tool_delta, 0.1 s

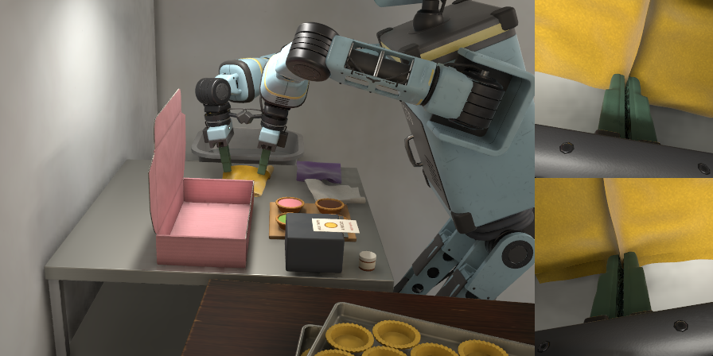R -91 541 1538, 19 98 -1, -11 1 -99, 3. L 2 541 1524, -19 98 2, 11 0 99, 2. Base. Camera 580, 1 35 94, 100 -3 0

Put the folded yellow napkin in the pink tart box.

R500500501500500500499 L500500500500500500515
